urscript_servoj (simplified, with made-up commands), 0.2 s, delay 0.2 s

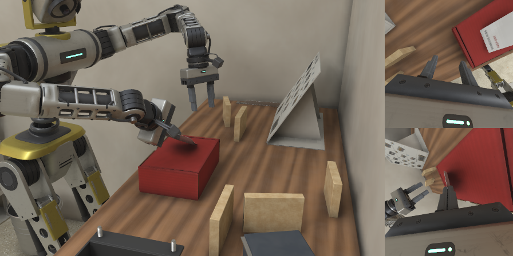R joints 92 49 -103 101 130 -35 37, 478 -59 139, 14 80 -58, -10 -58 -81, 0. L joints 112 39 -108 101 100 -76 24, 474 148 163, 15 -5 -99, -59 -81 -5, 52. Torso joints 423. Base. Camera 913 -946 515, -37 86 -34, 92 40 0
right: servoj([1.6029, 0.8613, -1.7958, 1.7677, 2.2772, -0.6102, 0.6383])
right: rq_move(254)
left: servoj([1.9497, 0.6726, -1.8927, 1.7682, 1.7416, -1.3239, 0.4138])
left: rq_move(133)
set_torso([0.423])
set_base([0.000, 0.000, 0.0000])

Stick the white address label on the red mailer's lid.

right: servoj([1.4825, 0.8790, -1.7690, 1.7164, 2.2893, -0.6059, 0.5139])
right: rq_move(255)
left: servoj([1.8818, 0.4051, -1.8390, 1.5707, 1.8223, -1.3846, -0.0186])
left: rq_move(145)
set_base([0.000, 0.000, 0.0001])
